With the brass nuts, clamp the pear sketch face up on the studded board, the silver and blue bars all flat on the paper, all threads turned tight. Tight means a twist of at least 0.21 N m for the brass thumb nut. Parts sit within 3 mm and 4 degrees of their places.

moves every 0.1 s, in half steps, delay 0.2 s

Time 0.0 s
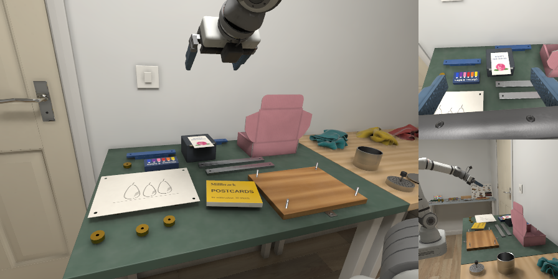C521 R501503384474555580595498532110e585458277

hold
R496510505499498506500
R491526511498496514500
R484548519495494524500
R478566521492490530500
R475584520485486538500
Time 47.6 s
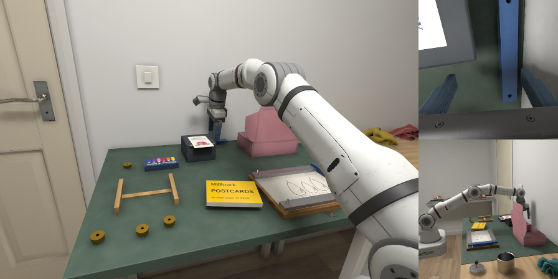C521 R506578472496599513472486595084e539512377

R500498500
hold
hold
R500502500
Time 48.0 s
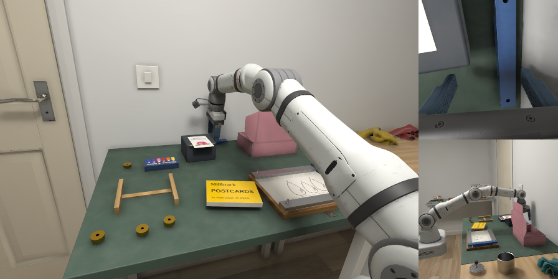C521 R506580473496599513472486595084e538514378

R500504503497500500500
R500508503
R500512503497500500500
R500510503497500500500
R499510506
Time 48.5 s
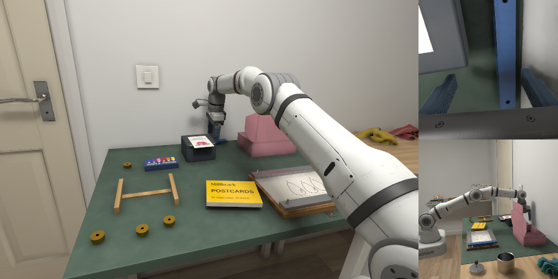C521 R506581474496599512472487595084e538517379

R499510506497500500500
R498508504
R498510504497500500500
R500510503
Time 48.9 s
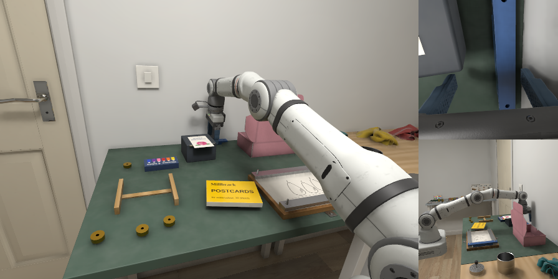C521 R505583475497599510472489595084e538522381

R501512502
R501510502
R500512500
R500512500
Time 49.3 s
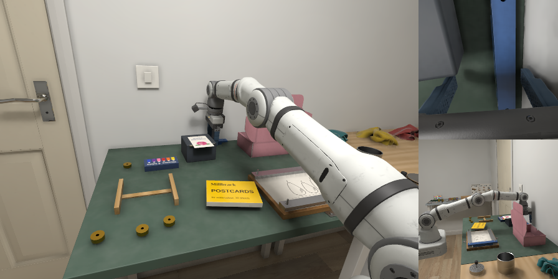C521 R505586476497600509472490596084e537526382

R500510500
R500510500
R500512500
R500510500
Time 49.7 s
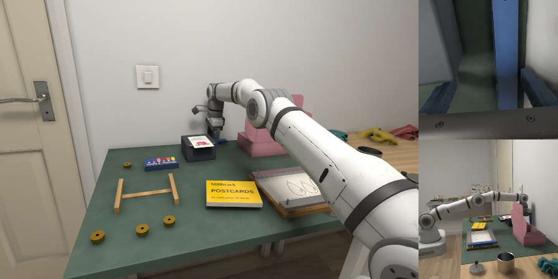C521 R505588476497600509472490596084e537527383

hold
hold
hold
hold
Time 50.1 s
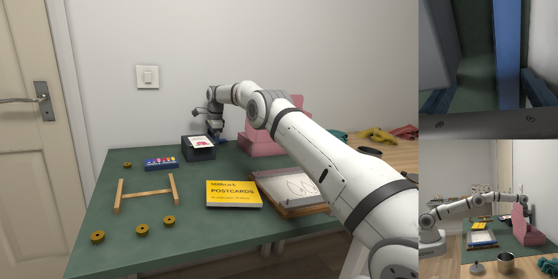C521 R505590476497600509472490596084e537527383

R502498499500500500460
R502498499500500500460
R500498500500500500460
R500500500500500500460
R499502498500500500460
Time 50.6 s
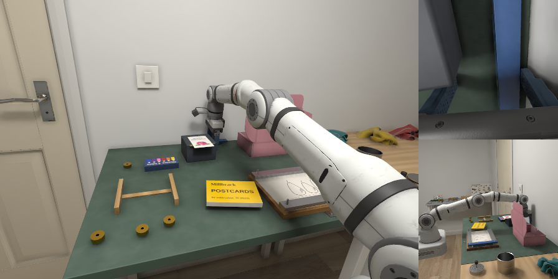C521 R505590476497600509472490596082e537527383

R500500497500500500460
R500500500500500500460
R500500500500500500460
R500500500500500500462
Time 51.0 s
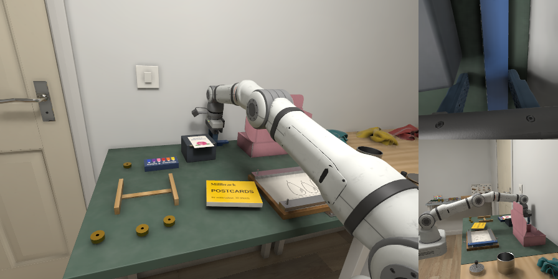C521 R505590476497600509472490596046e537527383

hold
hold
hold
R500480500503500500500
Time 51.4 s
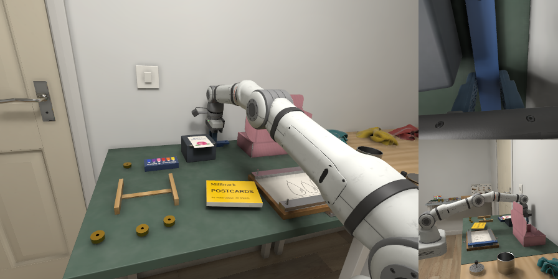C521 R505590476497600509472490596028e537527383

R500460500506500501500
R500440500510500503500
R500434500512500503500
R500432500512500503500
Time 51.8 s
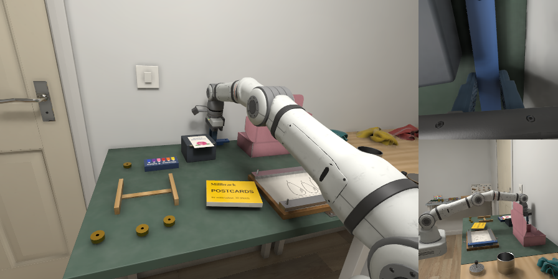C521 R505587476497599511472489595028e537524382

R500432497511500505500
R498436494510500503500
R498440487507498502500
R499452471502490499500
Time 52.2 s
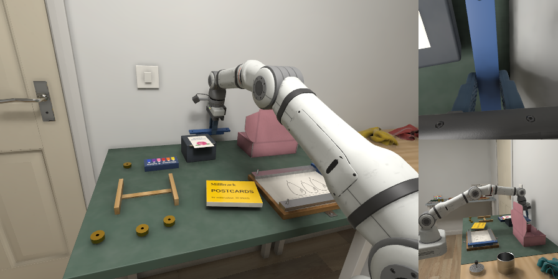C521 R505573476494598519472480594028e539512377

R503466456498480497500
R506478446496472495500
R508488442496466495500
R510494439496464495500
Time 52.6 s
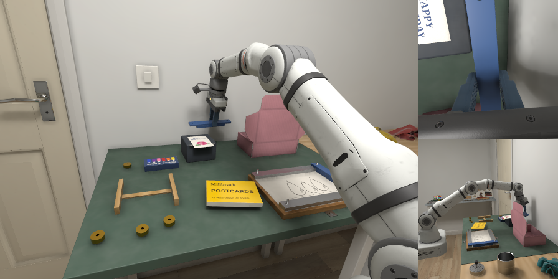C521 R505564470493598521466478591028e540501371

R513496436496462495500
R513496433498462494500
R515498432499462496500
R514500431499462496500
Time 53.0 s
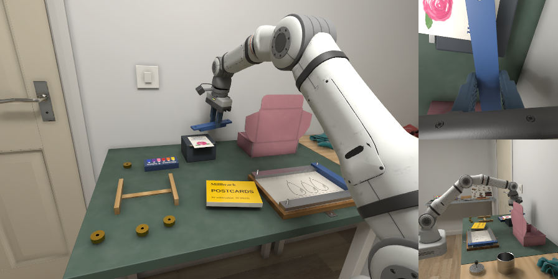C521 R507562457492598517442481580028e543489362

R518500430499464496500
R520504429499464496500
R524504428498462494500
R529506427498462494500
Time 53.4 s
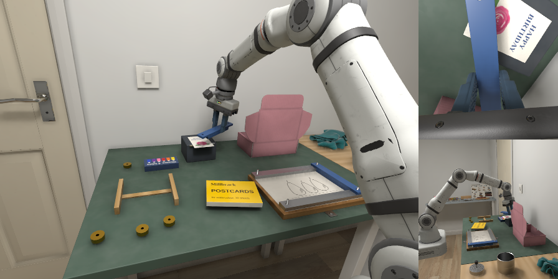C521 R510563443491599514422484560028e546478351

R533508426498462494500
R539510425496462495500
R545512420496464495500
R555514416496464495500
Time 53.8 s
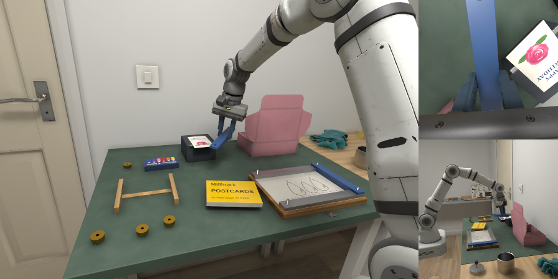C521 R516565427491599511408487536028e550470341

R562514412495464496500
R568512413495464496500
R568512416495464496500
R563512420495464494500
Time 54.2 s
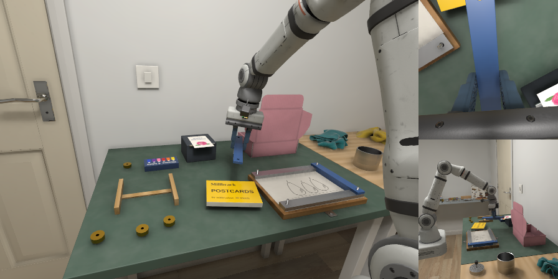C521 R527568410491599506401491510028e556464329

R556514427495466494500
R546516441496470495500
R536518454496476495500
R522522472498484497500
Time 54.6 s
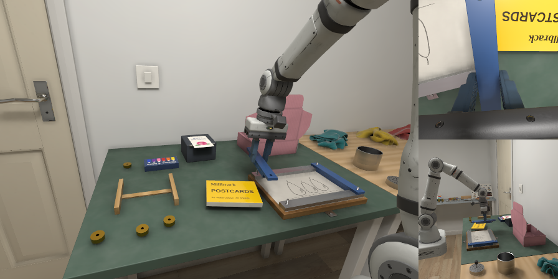C521 R540571393493600501401494484028e562459318

R511524487499492498500
R503518498
hold
hold
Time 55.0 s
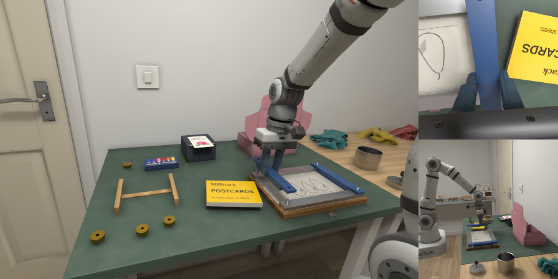C521 R545576386495600499404495472028e563459316

hold
R500500500497500500500
R502504499
R503508498
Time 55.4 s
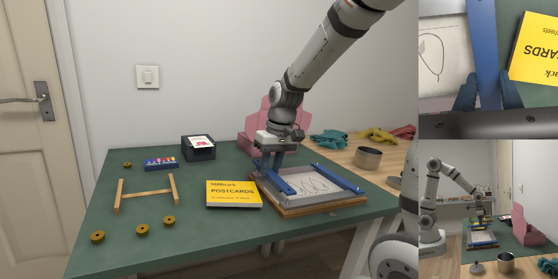C521 R545577386495600499404495472028e563459317

R503508498
R503508498
R503510500
R500510500
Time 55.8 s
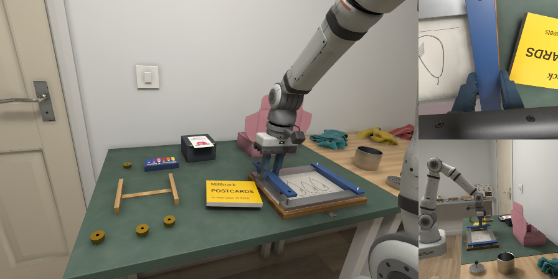C521 R546578385495600498404495472028e563459318

R500508500
R500508500
R502508499
R500508500
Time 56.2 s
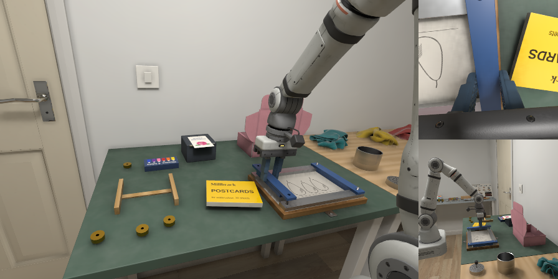C521 R546581385496600498404495472028e562460320

R500508500
R500510500
R500510500
R500508500
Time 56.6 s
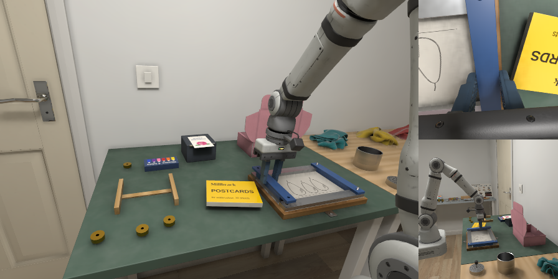C521 R546583385495600498404495472028e562460321

R500508500
R500508500
R502508499
R502506499
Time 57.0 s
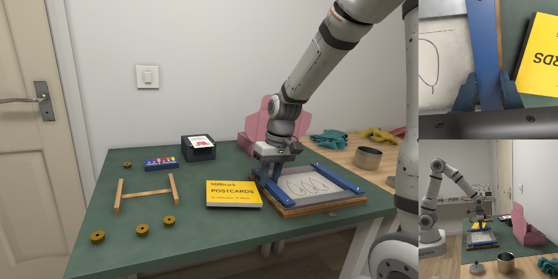C521 R546585386495600498404495472028e562461323

hold
hold
R500498500
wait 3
R500500500500500500510
hold
hold
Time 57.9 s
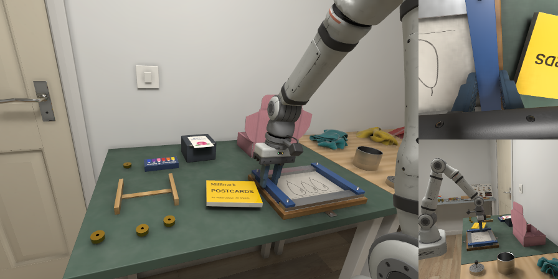C521 R546586386495600498404495472028e562461324

hold
R500494500
R500476500
R492460496501494502500
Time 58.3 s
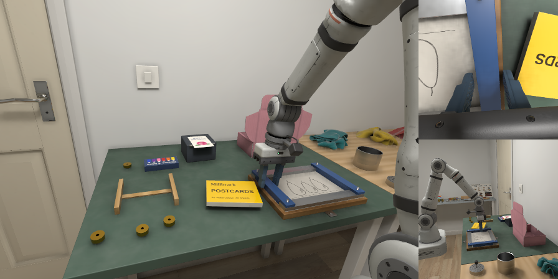C521 R546586386496600498404495472038e562461324

R472454486506482508500
R444458474509464516506
R417470461514446522500
R400486451517434527510
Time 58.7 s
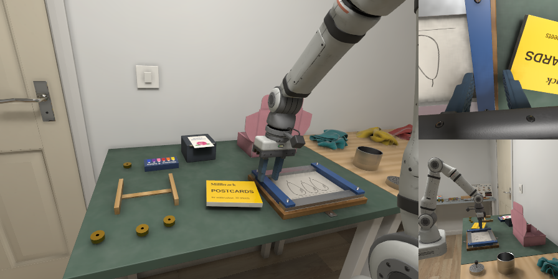C521 R544579384493600499406493466038e563459317

R394496446519428526500
R394498443520428525500
R393500442520432525500
R393500442520438525500
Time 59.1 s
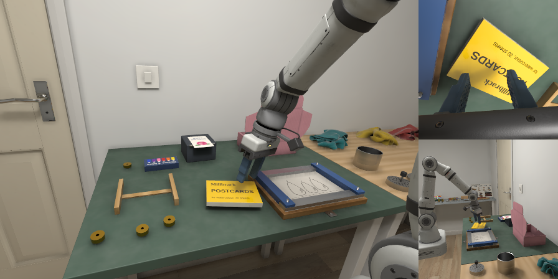C521 R524575375475597504432486428048e562457308

R394502443520442525500
R394502443518446524503
R397498444515452524500
R403498449512458523500
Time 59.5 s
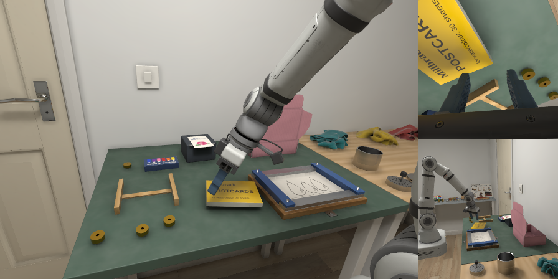C521 R502575363457590503474491404048e560457305

R417498457508464521500
R435506468505474516500
R459518481503486510500
R480522490
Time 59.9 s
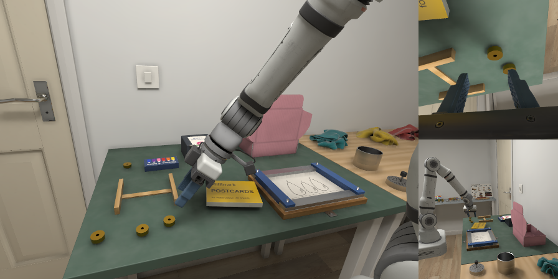C521 R482575353444583495506499400051e555458308

R493514498
hold
hold
R502516499
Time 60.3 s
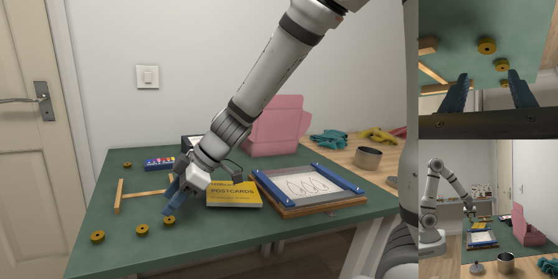C521 R476578350441580493512500401051e550459312

R503532498
R504544499
R504546499
R503540500
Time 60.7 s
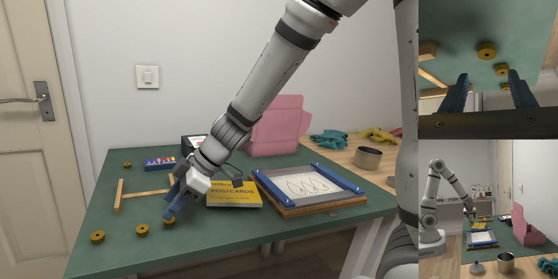C521 R476582350440580493512500401051e548460314

R500530500
R500516500
hold
R502500499
